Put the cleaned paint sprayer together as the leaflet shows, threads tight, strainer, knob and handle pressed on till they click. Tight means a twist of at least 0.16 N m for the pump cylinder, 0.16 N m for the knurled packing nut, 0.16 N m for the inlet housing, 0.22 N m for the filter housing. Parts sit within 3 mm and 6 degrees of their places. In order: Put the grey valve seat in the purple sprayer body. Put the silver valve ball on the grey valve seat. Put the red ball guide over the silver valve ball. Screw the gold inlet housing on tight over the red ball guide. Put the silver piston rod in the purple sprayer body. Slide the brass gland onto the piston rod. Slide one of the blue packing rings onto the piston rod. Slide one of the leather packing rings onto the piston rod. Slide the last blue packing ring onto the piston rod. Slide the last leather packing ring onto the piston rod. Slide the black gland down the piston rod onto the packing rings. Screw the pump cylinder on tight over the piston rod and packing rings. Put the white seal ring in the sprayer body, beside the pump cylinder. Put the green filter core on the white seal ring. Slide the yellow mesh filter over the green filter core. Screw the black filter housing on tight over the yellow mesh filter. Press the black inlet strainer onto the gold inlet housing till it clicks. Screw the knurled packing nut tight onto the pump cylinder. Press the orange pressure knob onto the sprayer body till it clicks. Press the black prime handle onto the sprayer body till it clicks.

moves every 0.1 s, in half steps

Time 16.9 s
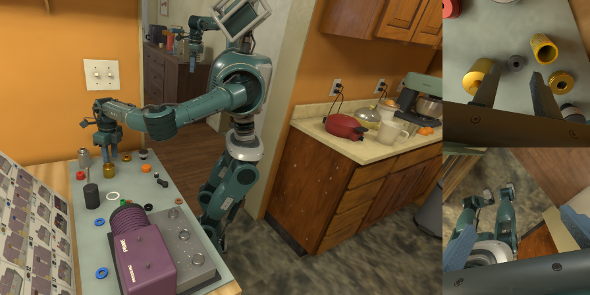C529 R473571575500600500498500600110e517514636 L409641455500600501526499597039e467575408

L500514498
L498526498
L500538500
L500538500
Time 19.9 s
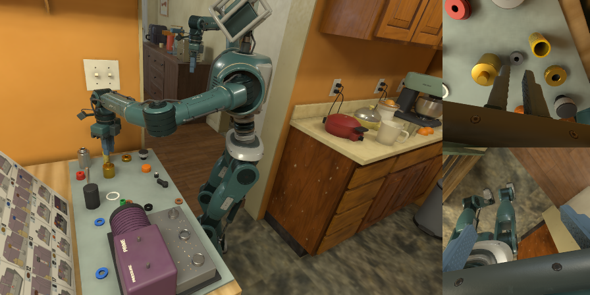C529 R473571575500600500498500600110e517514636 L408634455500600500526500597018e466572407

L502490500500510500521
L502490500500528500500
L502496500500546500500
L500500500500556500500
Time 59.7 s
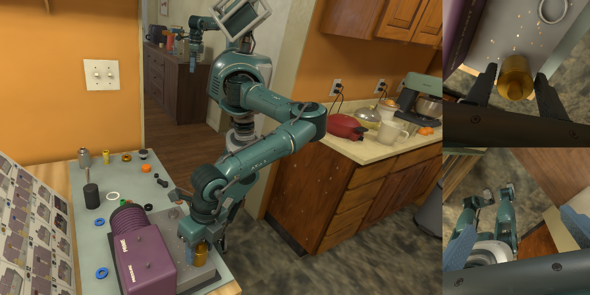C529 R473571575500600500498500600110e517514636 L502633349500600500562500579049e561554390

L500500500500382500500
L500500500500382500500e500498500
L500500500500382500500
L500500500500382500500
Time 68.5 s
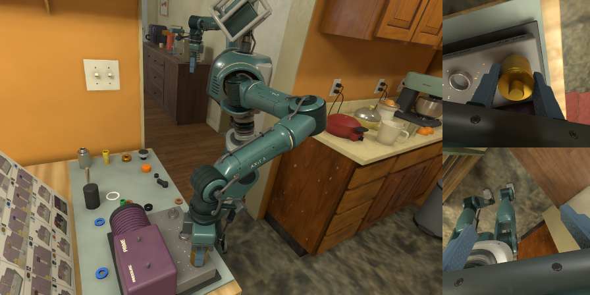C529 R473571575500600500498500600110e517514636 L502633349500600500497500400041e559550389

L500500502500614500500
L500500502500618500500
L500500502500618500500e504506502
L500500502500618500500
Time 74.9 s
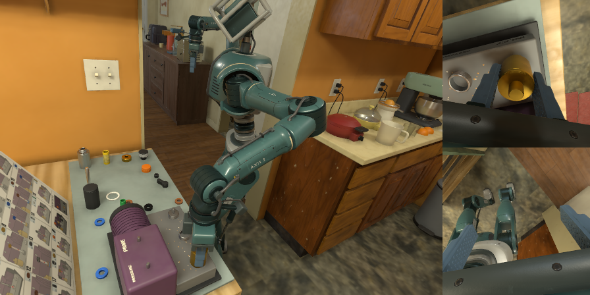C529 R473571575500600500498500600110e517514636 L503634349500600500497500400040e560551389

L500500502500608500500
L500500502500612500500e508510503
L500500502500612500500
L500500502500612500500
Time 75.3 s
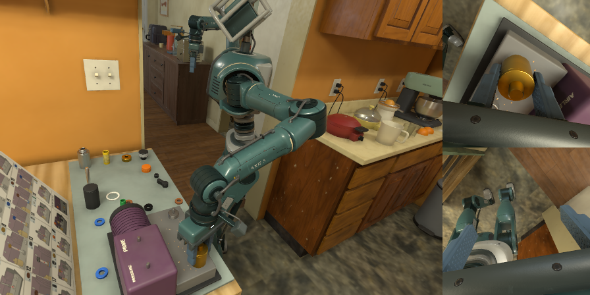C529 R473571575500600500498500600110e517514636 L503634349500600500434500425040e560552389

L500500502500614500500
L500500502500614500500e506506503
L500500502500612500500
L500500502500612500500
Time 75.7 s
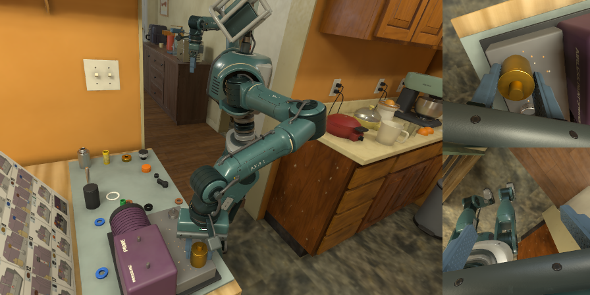C529 R473571575500600500498500600110e517514636 L502634349500600500400500508040e560553389

L500500502500612500500
L500500502500612500500e504508502
L502500502500612500500
L502500502500614500500
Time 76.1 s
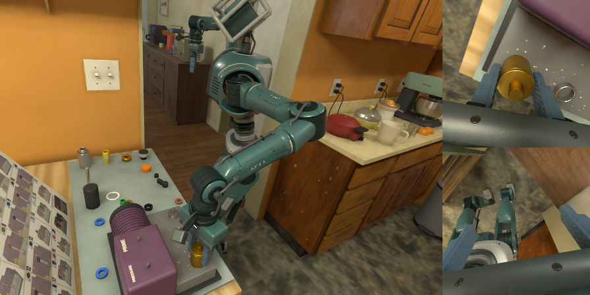C529 R473571575500600500498500600110e517514636 L502634349500600500430500571040e561554390

L502500502500612500500
L502500502500612500500e504506502
L502500502500612500500
L502500502500612500500
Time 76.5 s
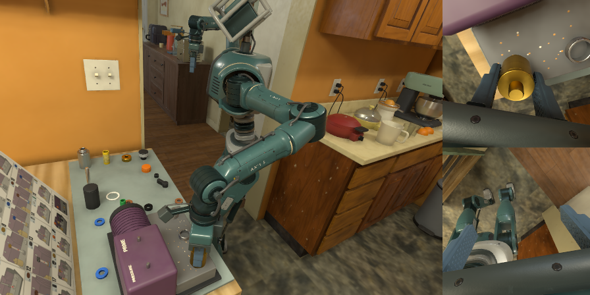C529 R473571575500600500498500600110e517514636 L502634349500600500515500599040e561554390

L502500502500612500500e506506503
L502500502500608500500
L502500500500584500500
L502500500500558500500
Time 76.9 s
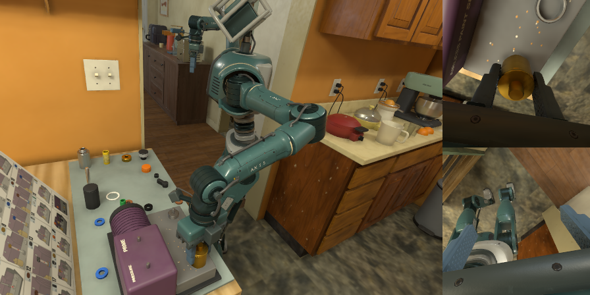C529 R473571575500600500498500600110e517514636 L502634349500600500577500563040e561555390

L502500500500544500500
L502500500500542500500
L502500500500542500500
L502498500500542500500
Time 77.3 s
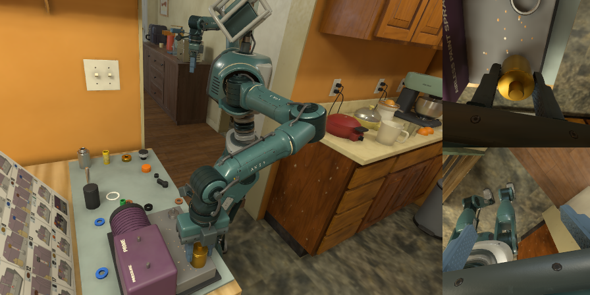C529 R473571575500600500498500600110e517514636 L502634349500600500592500540040e561555390

L502498500500542500500
L500498500500540500500e506506503
L500498500500532500500
L500498500500522500500
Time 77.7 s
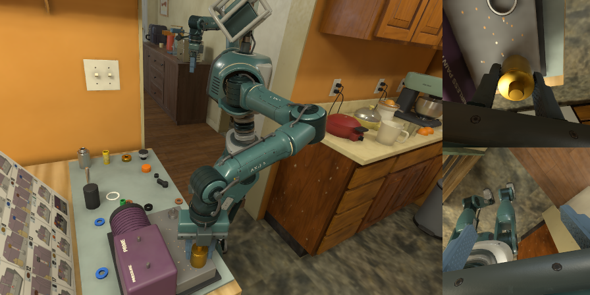C529 R473571575500600500498500600110e517514636 L502634349500600500599500512040e561556390

L502498500500516500500
L500500500500498500500
hold
hold
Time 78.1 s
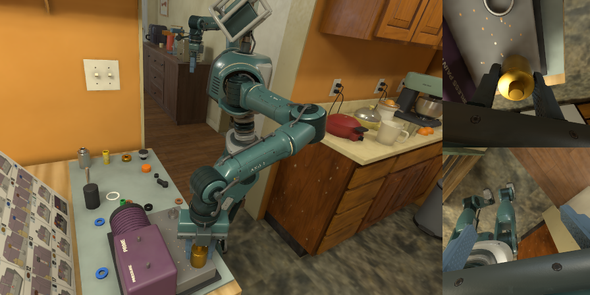C529 R473571575500600500498500600110e517514636 L502634349500600500600500508041e561555390

hold
hold
L500500500500510500500
L500500500500522500500
L500500502500532500500
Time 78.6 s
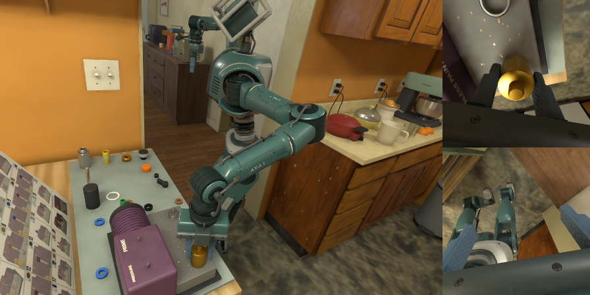C529 R473571575500600500498500600110e517514636 L502634349500600500600500501041e561555390

L500500500500532500500
L500500502500522500500
hold
hold
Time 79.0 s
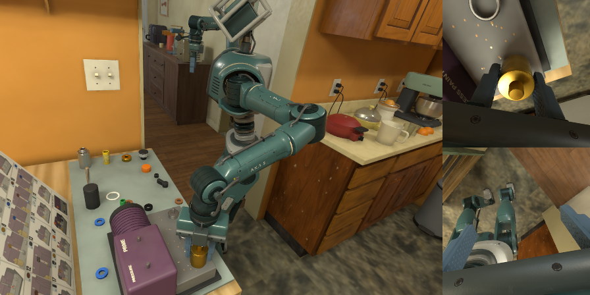C529 R473571575500600500498500600110e517514636 L502634349500600500599500490041e561555390

L500500500500504500514
L500500500500504500512
hold
hold
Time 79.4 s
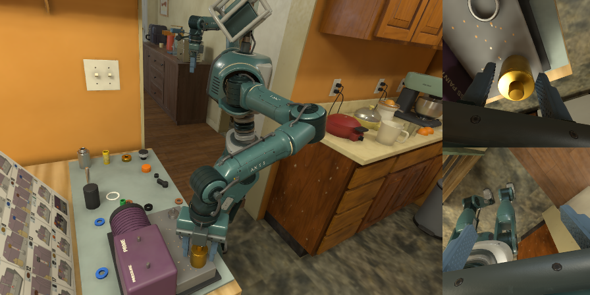C529 R473571575500600500498500600110e517514636 L502634349500600500599500488053e561555390

L500496500
L500484500
L498466502
L491438507500498500500
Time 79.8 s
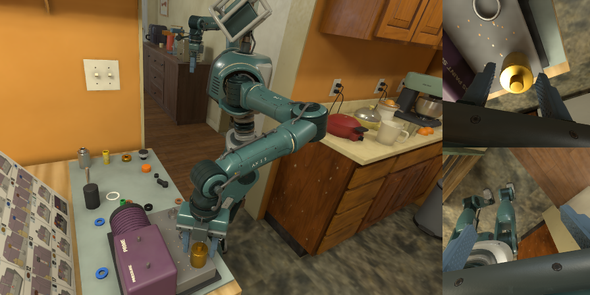C529 R473571575500600500498500600110e517514636 L502629349500600500599500488053e562554390

L480422516500494500476e509494505
L451444535500482500500
L425478554500472500500
L408498566502468500500
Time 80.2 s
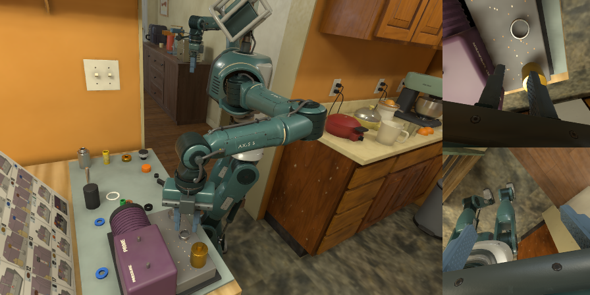C529 R473571575500600500498500600110e517514636 L493619356500600500600500499030e560553389

L408502568502468500500
L411502570500470500500
L411500570500470500500
L410500568500470500500
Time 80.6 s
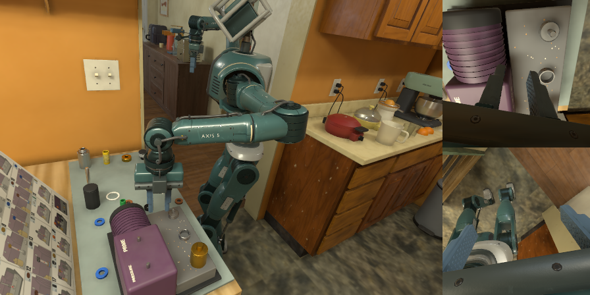C529 R473571575500600500498500600110e517514636 L471619372500600500597500525029e547554384

L410502568500468500500
L408502568500468502500
L408502568500470502500
L410502568502470500500
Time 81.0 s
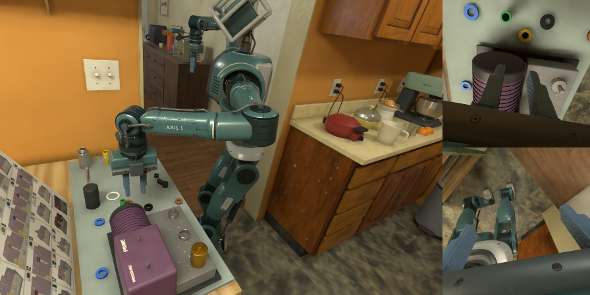C529 R473571575500600500498500600110e517514636 L454620385500600500590500543029e529557380

L412502567502468500500
L410502566500468500500
L410502566500470500500
L410502568500470502500e402510522
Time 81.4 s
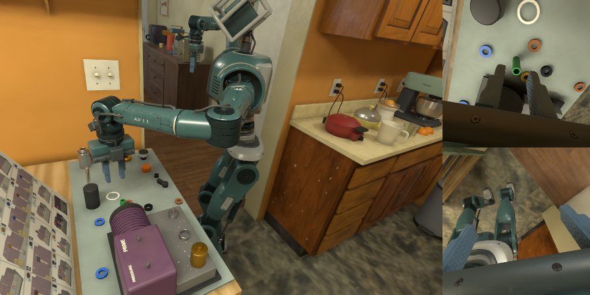C529 R473571575500600500498500600110e517514636 L433620400500600501576499565029e508561382

L410502568500468502500e401508530
L410500568500468500500e401508538
L412502565500470500500e406508544
L422502558500474502500
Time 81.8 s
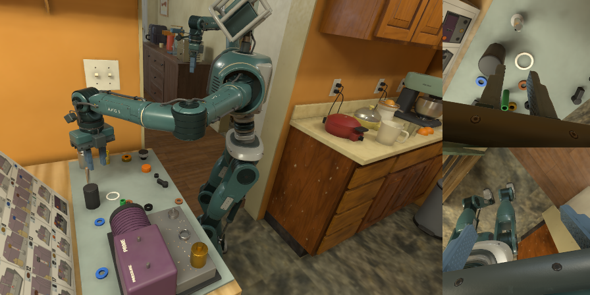C529 R473571575500600500498500600110e517514636 L414621414501600501560499580029e488562389

L437502549498478502500
L455500533500484502500
L472500521500490500500
L489500509
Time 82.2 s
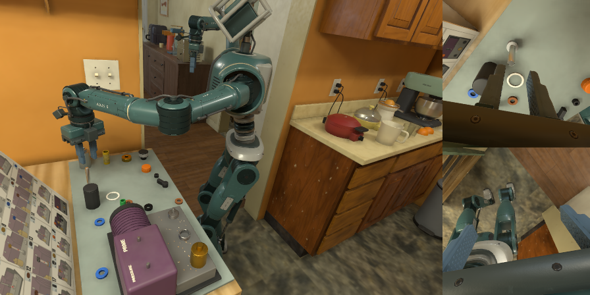C529 R473571575500600500498500600110e517514636 L405621421500600500551499586029e477563396

hold
hold
L500500500
hold
L498506498
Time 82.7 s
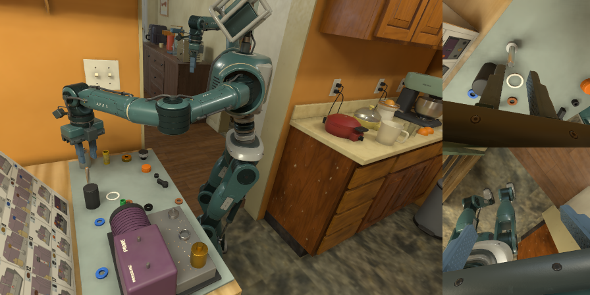C529 R473571575500600500498500600110e517514636 L405621421500600500551500586029e477563396

L495518492
L495536492
L495554494
L498560496
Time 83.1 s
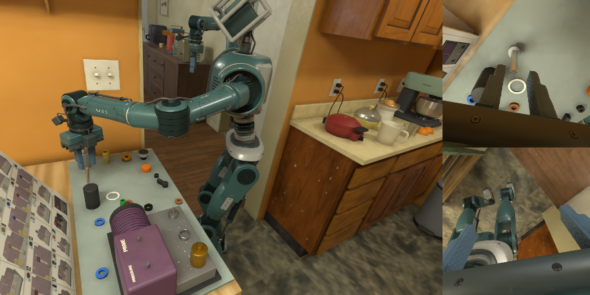C529 R473571575500600500498500600110e517514636 L405626419500600500551499586029e476566397

L500556498
L500542500
L500526502
L500512500
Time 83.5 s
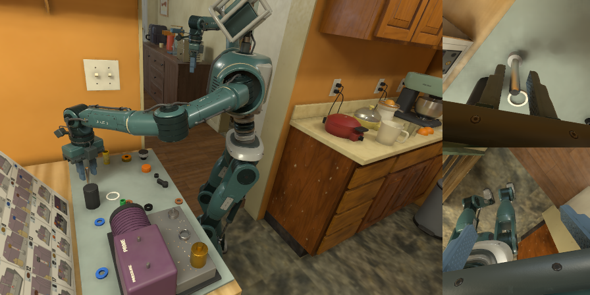C529 R473571575500600500498500600110e517514636 L404637419500600501551499586029e475570398

hold
hold
L500500500500500502478
hold
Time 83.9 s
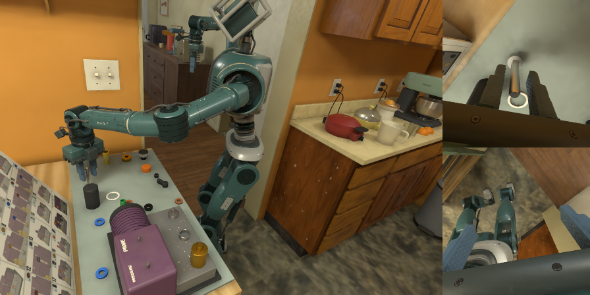C529 R473571575500600500498500600110e517514636 L404638419499600501551500586024e476570398

L502500500500500500500
hold
hold
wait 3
L500486500
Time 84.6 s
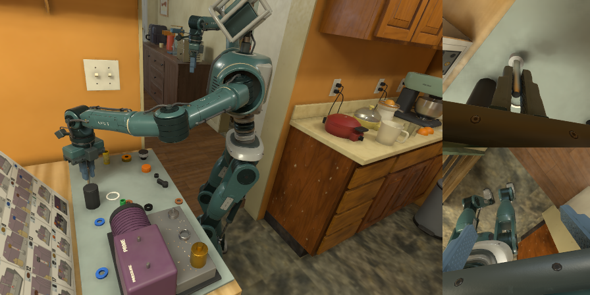C529 R473571575500600500498500600110e517514636 L404638419500600500551500586011e476570398

L500466498e502480496
L504434496
L515412490500496500500
L540414476500486500500
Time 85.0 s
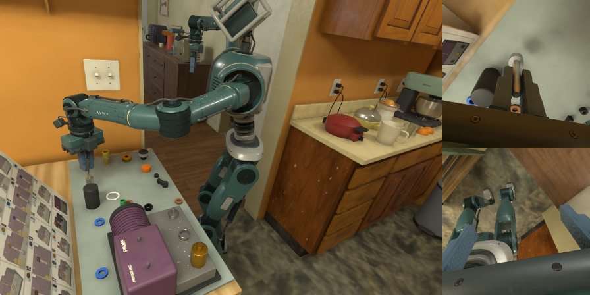C529 R473571575500600500498500600110e517514636 L405628419500600500551500586011e478565395

L564428461500476500500
L581446449500470500500
L589462447502468498500
L593472444502468498500
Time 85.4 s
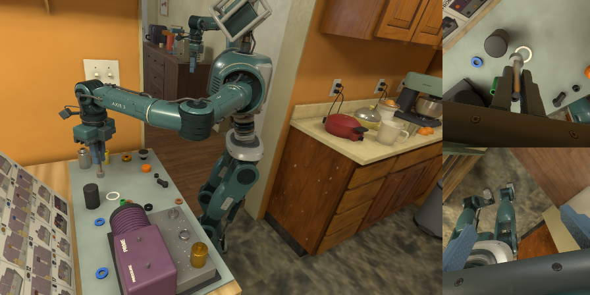C529 R473571575500600500498500600110e517514636 L422613409499600500532500595011e494561386

L595478444500466498500
L595482442500466500500
L595482442500468500500
L595482442500470498500
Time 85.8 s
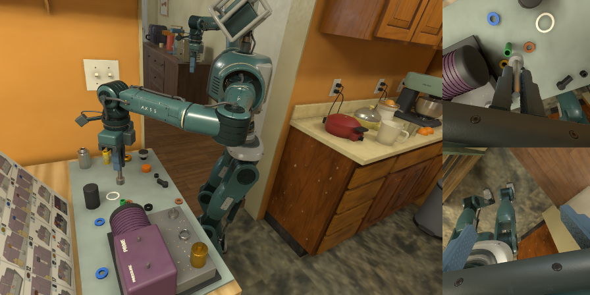C529 R473571575500600500498500600110e517514636 L442609397499600500509500600011e516559380

L595484444500470498500
L595492444500466498500e601494502
L595500444502460500500e597500508
L593514444502464500500
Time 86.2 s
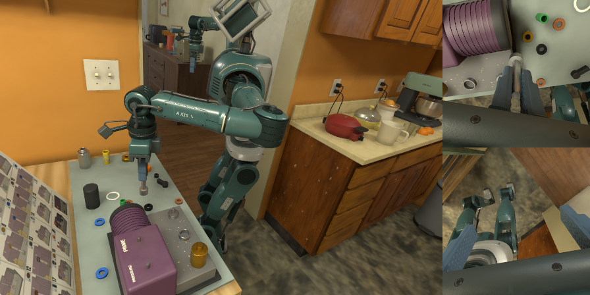C529 R473571575500600500498500600110e517514636 L459607387500600500487500599011e537557381

L591524444500470500500
L591530444500472498500
L589530447500470498500
L578528454500472500500e565500527
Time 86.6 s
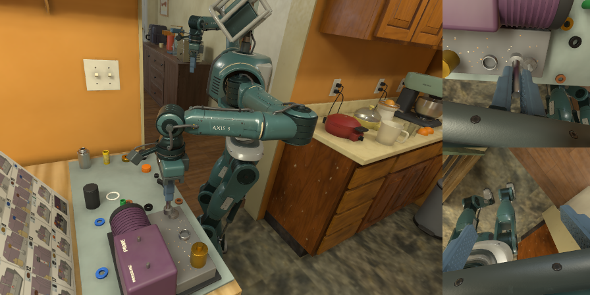C529 R473571575500600500498500600110e517514636 L481613374500600501462499592011e555555387

L564524461498478500500e549506523
L543516473498484498500e534504517
L528508483500490498500e519500510
L513504493e511498505
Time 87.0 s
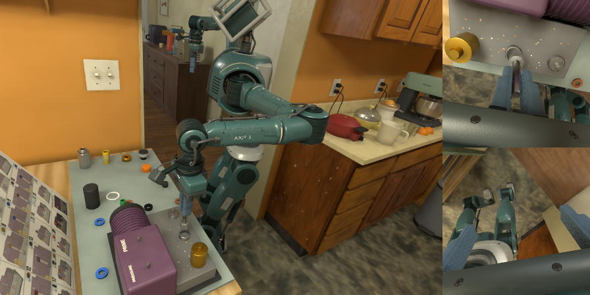C529 R473571575500600500498500600110e517514636 L491617368500600500451500587011e563556391

Le502494502
hold
hold
L498506500
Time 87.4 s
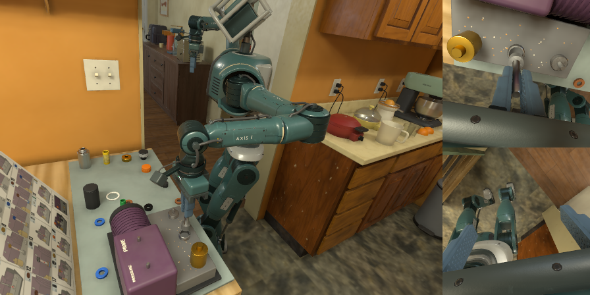C529 R473571575500600500498500600110e517514636 L492617367500600500450500587011e563556391

L500516498500498502500
L500520498
L500516500
L500514500
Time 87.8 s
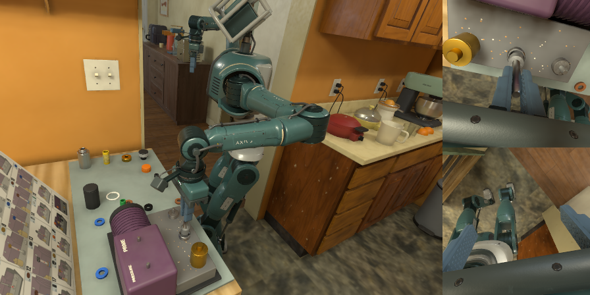C529 R473571575500600500498500600110e517514636 L492621367499600500449499586011e563556391

L500514500
L500514500
L500512502
L500510500
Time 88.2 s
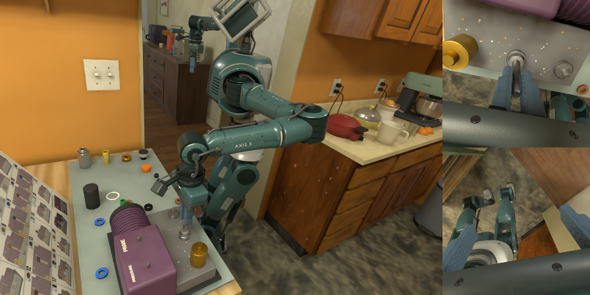C529 R473571575500600500498500600110e517514636 L492624367499600500449499586011e562556390

L500510500
hold
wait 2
L500500500
hold
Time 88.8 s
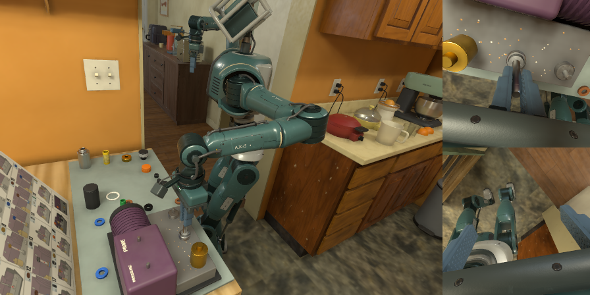C529 R473571575500600500498500600110e517514636 L492625367499600500449499586011e562556390

hold
hold
L500500500500500500514
L500500500500500500513
hold
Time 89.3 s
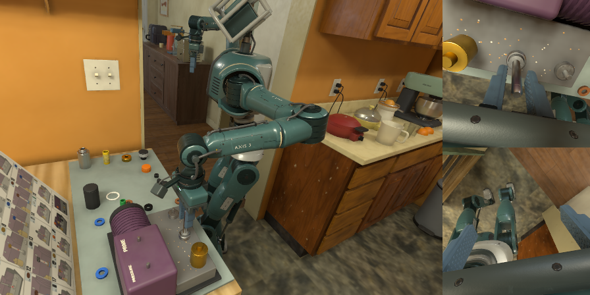C529 R473571575500600500498500600110e517514636 L492625367499600500449499586024e562556390

hold
L500496500
L500484500
L498464502
